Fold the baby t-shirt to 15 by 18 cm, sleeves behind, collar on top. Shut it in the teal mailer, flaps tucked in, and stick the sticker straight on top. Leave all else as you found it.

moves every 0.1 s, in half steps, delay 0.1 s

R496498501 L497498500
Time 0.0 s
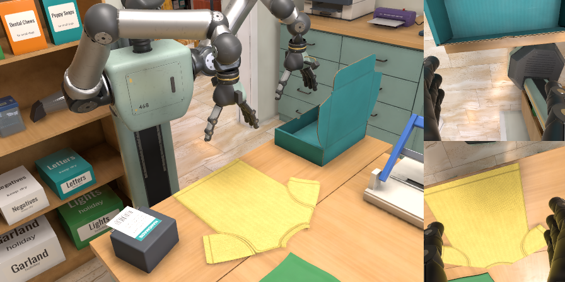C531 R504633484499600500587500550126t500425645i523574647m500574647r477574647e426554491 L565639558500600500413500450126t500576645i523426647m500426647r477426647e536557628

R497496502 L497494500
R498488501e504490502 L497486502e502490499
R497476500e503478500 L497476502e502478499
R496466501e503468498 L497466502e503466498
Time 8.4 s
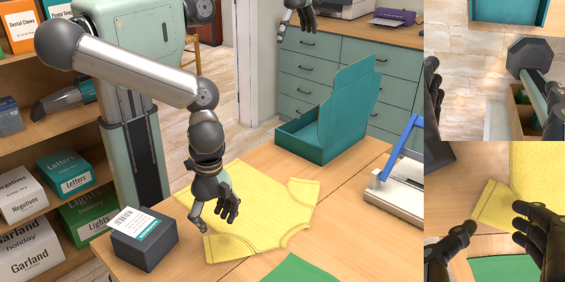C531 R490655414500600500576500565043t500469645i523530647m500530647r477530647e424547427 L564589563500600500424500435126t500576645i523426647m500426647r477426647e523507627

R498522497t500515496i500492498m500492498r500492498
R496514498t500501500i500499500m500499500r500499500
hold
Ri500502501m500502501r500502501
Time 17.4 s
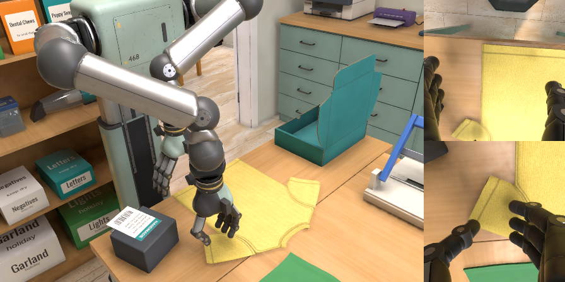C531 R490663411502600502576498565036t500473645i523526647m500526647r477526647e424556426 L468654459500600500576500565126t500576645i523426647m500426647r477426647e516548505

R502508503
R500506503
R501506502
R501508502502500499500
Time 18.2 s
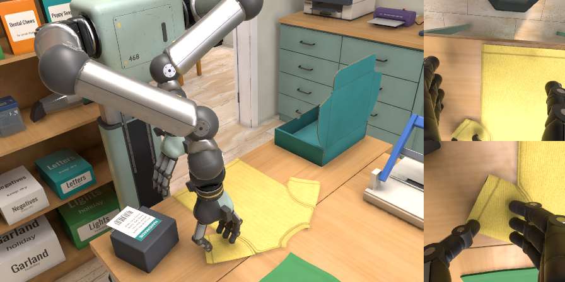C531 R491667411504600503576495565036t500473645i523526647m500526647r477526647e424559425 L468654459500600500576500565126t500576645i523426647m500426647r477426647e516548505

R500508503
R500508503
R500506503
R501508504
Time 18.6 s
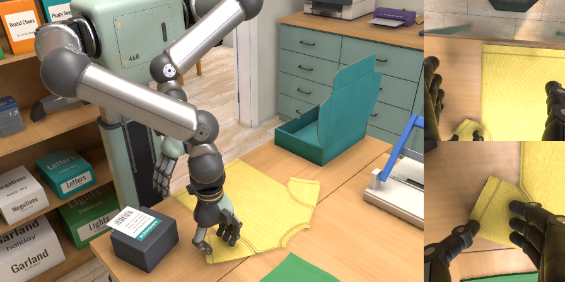C531 R491669411503600503576495565036t500473645i523526647m500526647r477526647e424560425 L468654459500600500576500565126t500576645i523426647m500426647r477426647e516548505

R501508504
R500508503
R500508503
R500498503
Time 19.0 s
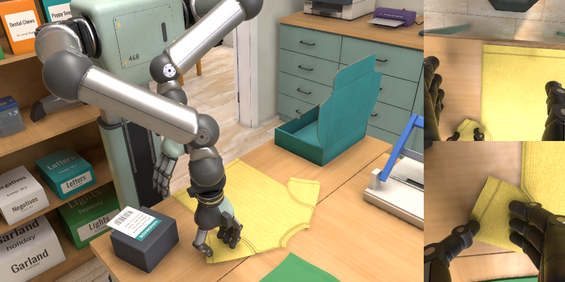C531 R491671411504600503576495565036t500473645i523526647m500526647r477526647e425562425 L468654459500600500576500565126t500576645i523426647m500426647r477426647e516548505

hold
hold
hold
hold
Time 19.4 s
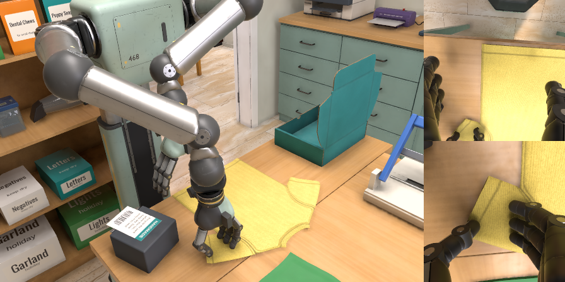C531 R491671411503600503576496565036t500473645i523526647m500526647r477526647e425562425 L468654459500600500576500565126t500576645i523426647m500426647r477426647e516548505

hold
Rt500499501
R500500503
R500502503498500501500
hold
R500504503498500501500
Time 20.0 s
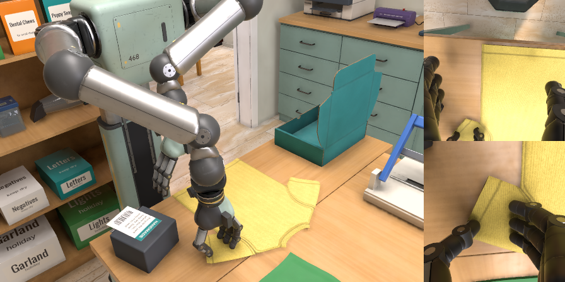C531 R491671411503600502576496565036t500473645i523526647m500526647r477526647e425562426 L468654460500600500576500565126t500576645i523426647m500426647r477426647e516548505

hold
R500504503498500501500t500501500i500499500m500499500r500499500
Rt500503499i500498499m500498499r500498499
R501502504t500508498i500496499m500496499r500496499
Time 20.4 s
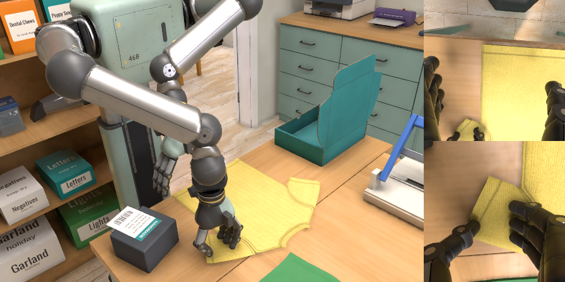C531 R491671411502600501576498565035t500473645i523526647m500526647r477526647e426562426 L468654460500600500576500565126t500576645i523426647m500426647r477426647e516548505

R502502506t500513496i500494498m500494498r500494498
R502502506t500515495i500492498m500492498r500492498
R502502506t500512496i500493499m500493499r500493499
R504502505t500508497i500494499m500494499r500494499
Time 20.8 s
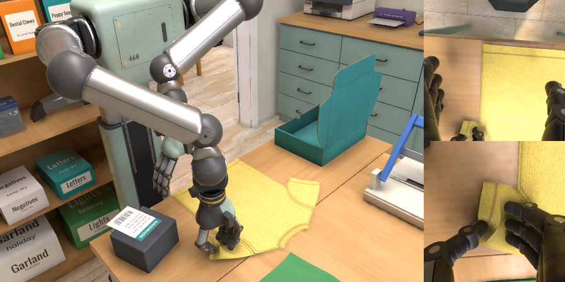C531 R491672411502600501576498565016t500486641i523519645m500519645r477519645e426562426 L468654459500600500576500565126t500576645i523426647m500426647r477426647e516548505

Rt500506499i500495500m500495500r500495500
R501502504i500496500m500496500r500496500
R501502504i500497500m500497500r500497500
R501502504t500501501
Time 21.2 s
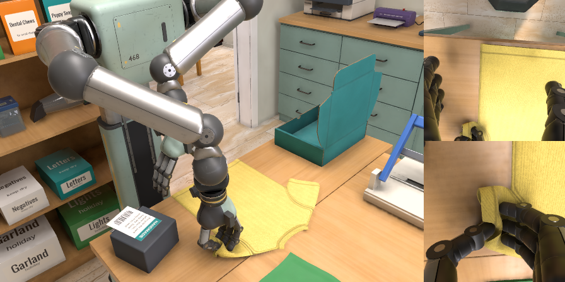C531 R492672412502600501576497565004t500492639i523514644m500514644r477514644e427562426 L468654460500600500576500565126t500576645i523426647m500426647r477426647e516548505

R501504504t500500502i500499501
R501504504i500499501m500499501r500499501
R501502504t500502500i500498500m500498500r500498500
R502504506t500503499i500498500m500497500r500497500
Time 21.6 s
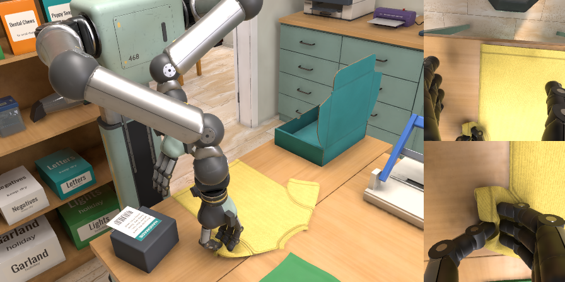C531 R492672412502600501576497565002t500492641i523512644m500512644r477512644e427562426 L468654460500600500576500565126t500576645i523426647m500426647r477426647e516548505

Rt500504499i500497500m500497500r500497500
R502504506t500504499m500497500
Rt500506498i500497500m500496500r500497500
R502502506t500507497i500497499m500495499r500497499
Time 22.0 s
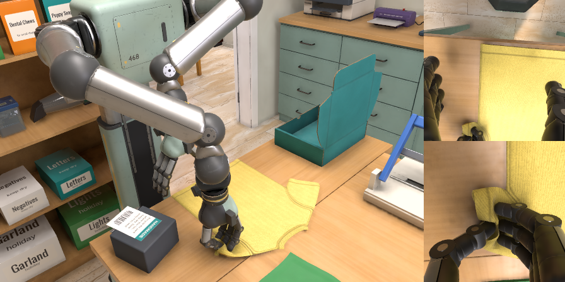C531 R493672413502600501576498565001t500493641i523509644m500511645r477509644e428562427 L468654460500600500576500565126t500576645i523426647m500426647r477426647e516548505

R502504506t500508497i500497500
R504504505m500494499r500498500
R502502506
R502504506t500508497i500498500r500498500
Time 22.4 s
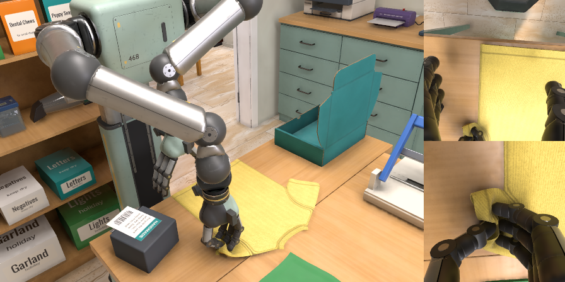C531 R493672413502600501576498565000t500493642i523506644m500511645r477506644e428563427 L468654460500600500576500565126t500576645i523426647m500426647r477426647e516548505

R502504506t500509496m500493498
R503504508
Ri500498499m500492498
R501502504r500499500
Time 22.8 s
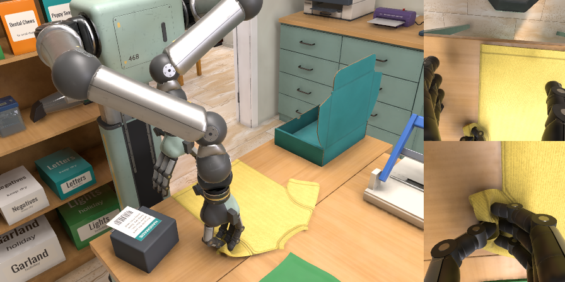C531 R494672413502600501576498565000t500493642i523505644m500511645r477505644e428563427 L468654459500600500576500565126t500576645i523426647m500426647r477426647e516548505

hold
R501504504
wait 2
R500496503
R501492504
R501488504500498503500t500509496r500499500
R501480504m500491497
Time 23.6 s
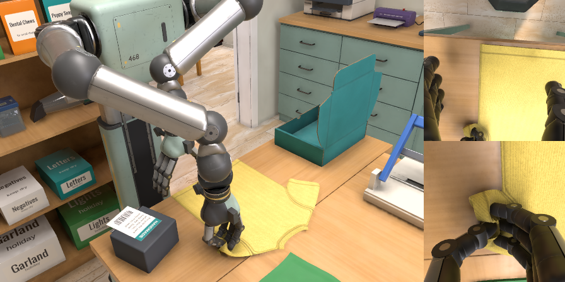C531 R494671413502600501576498565000t500495642i523504643m500512646r477504644e428562427 L468654459500600500576500565126t500576645i523426647m500426647r477426647e516548505

R502476506497500502500i500499500m500490497
R503474508t500508496r500499500
R504474509498500504500
R506472508496500505500t500508496i500499500
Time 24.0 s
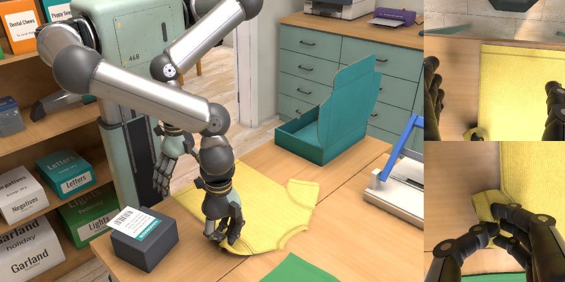C531 R495667414500600500576500565000t500496641i523504643m500513647r477503644e429560428 L468654459500600500576500565126t500576645i523426647m500426647r477426647e516548505

R508474511495500506500m500489496
R508476511495500506500
R508478511496500505500i500499500r500499499
R508482511496500505500
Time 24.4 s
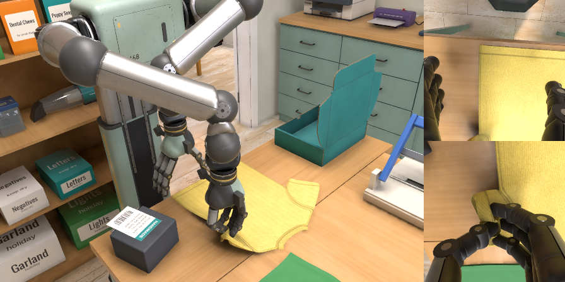C531 R496662416496600497576505565000t500496641i523503644m500513647r477503644e433556430 L468654459500600500576500565126t500576645i523426647m500426647r477426647e516548505

R507486510r500499500
R506490508497500502500
hold
R501496504t500508496
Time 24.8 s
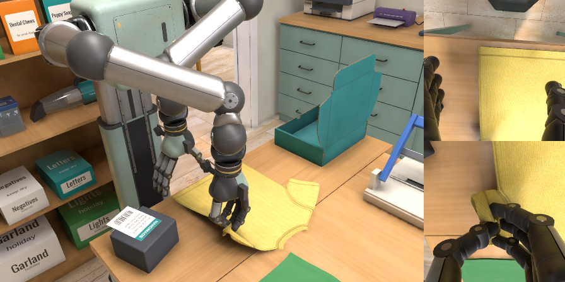C531 R498659417493600495575508565000t500496641i523503644m500513647r477502644e436555432 L468654459500600500576500565126t500576645i523426647m500426647r477426647e516548505

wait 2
Rm500488496
hold
Ri500499500
R499498506
hold
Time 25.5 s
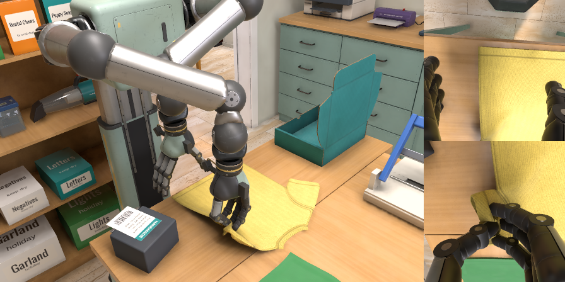C531 R498659417493600494575509565000t500496641i523502644m500513647r477502644e436555432 L468654459500600500576500565126t500576645i523426647m500426647r477426647e516548505

hold
R500498503
hold
L500500500t500497500i500503500m500503500r500503500
L500502497502498499500t500492503i500504502m500504502r500504502
L500502493502498496500t500499500i500501500m500501500r500501500
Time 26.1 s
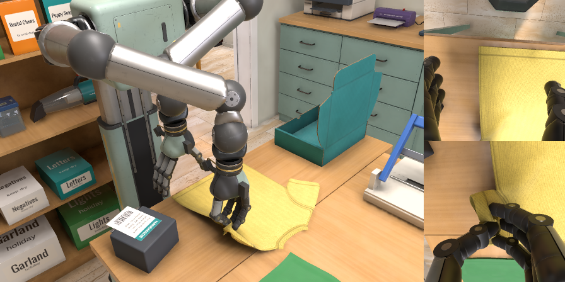C531 R498659417493600494575509565000t500496641i523502644m500513647r477502644e436555432 L468654459500600500576500565126t500574645i523428647m500428647r477428647e516548505

L501502492t500498500i500503500m500503500r500503500
L500502493500498497500t500498499i500503499m500503499r500503499
L500504493503498498500t500497499i500503499m500503499r500503499
L501504492503498498500t500497499i500504499m500504499r500504499
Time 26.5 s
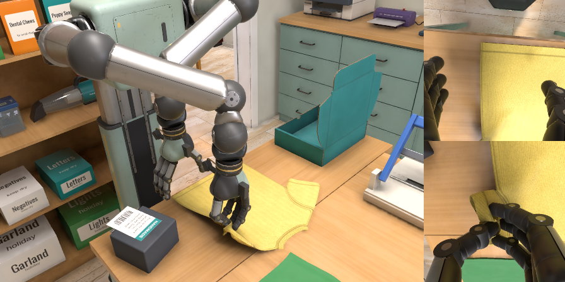C531 R498659417493600494575509565000t500496641i523502644m500513647r477502644e436555432 L468655457502600502575497566121t500570646i523432647m500432647r477432647e513549503

L501502492502498496500t500497500
L502502493502498496500t500497500i500505500m500505500r500505500
L501504494502498496500t500497500i500504500m500504500r500504500
L500504493t500497499i500505500m500505500r500505500
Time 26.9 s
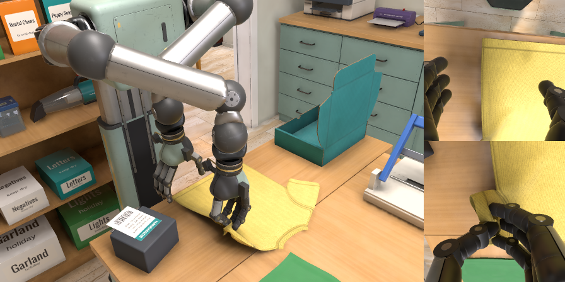C531 R498659417493600494575509565000t500496641i523502644m500513647r477502644e436555432 L469656455505600504574494567112t500567645i523437646m500437646r477437646e509550502

L500504493502498496500t500497499i500505500m500505500r500505500
L502504493502498496500t500496500i500505500m500505500r500505500
L502504493502498496500i500505500m500505500r500505500
L501504494502498496500t500495500i500505500m500505500r500505500
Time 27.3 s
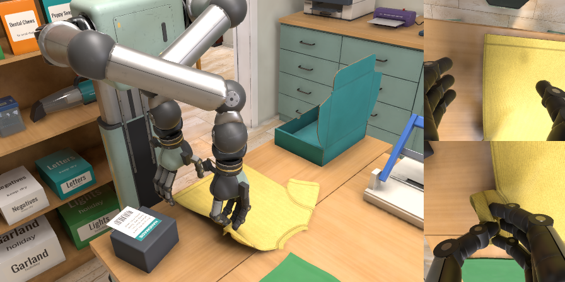C531 R498659417493600494575509565000t500496641i523502644m500513647r477502644e436555432 L469657452508600506573490568102t500563645i523442646m500442646r477443646e506551500

L500504493502498496500t500493500i500505500m500505500r500505500
L500504493502498496500t500495500i500505500m500505500r500505500
L499506496502498496500t500494500i500506500m500506500r500506500
L500506497502496496500t500496500i500506500m500506500r500506500
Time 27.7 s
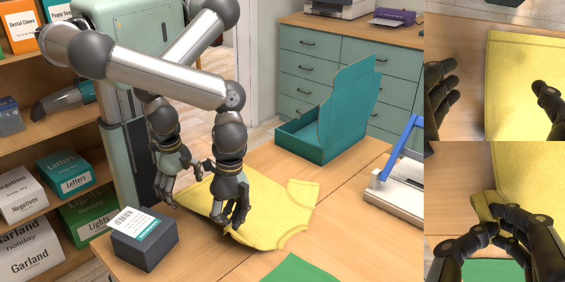C531 R498659417493600494575509565000t500496641i523502644m500513647r477502644e436555432 L469659450511599508571486569089t500557645i523449646m500449646r477449646e500553498

L500504497502496496500t500493500i500506500m500506500r500506500e484528492
L500504497502498496500t500491500i500505500m500505500r500505500e492542493
L500506497502498496500t500490500i500505500m500505500r500505500e495554494
L502504499502498496500t500493500i500505500m500505500r500505500e498554494
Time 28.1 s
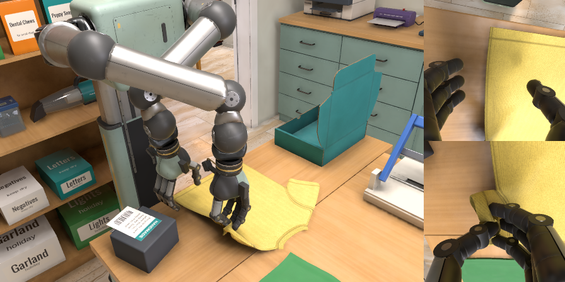C531 R498659417493600494575509565000t500496641i523502644m500513647r477502644e436555432 L469661449513599511569483570075t500548645i523456646m500456646r477456646e498561497

L501502504t500502499i500501500m500501500r500501500e500538497
L502502506502500499500t500501499i500503500m500503500r500503500
L501502504t500498500i500505500m500505500r500505500
L500504503t500494500
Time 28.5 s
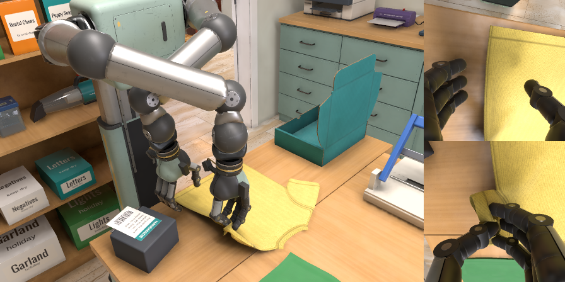C531 R498659417493600494575509565000t500496641i523502644m500513647r477502644e436554432 L470661449514598512568481570070t500547644i523460646m500460646r477460646e498566496

L500504503i500505500m500505500r500505500
L501504504t500495500i500505500m500505500r500505500
L501506504t500495500
L501506504t500495500i500504500m500504500r500504500
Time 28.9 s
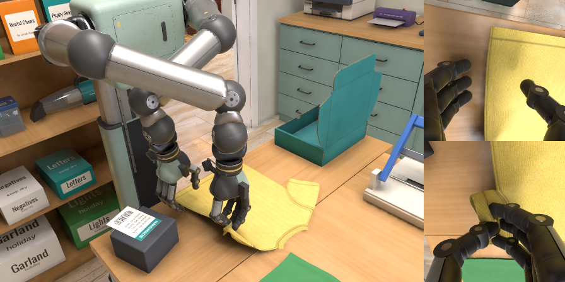C531 R498659417493600494575509565000t500496641i523502644m500513647r477502644e436554432 L470663449514598512568481570058t500541645i523465646m500465646r477465646e498567496

L500504503t500495500
L500504503t500495500i500503500m500503500r500503500
L501506504t500495500
L502506503t500498500i500501500m500501500r500501500e500514500
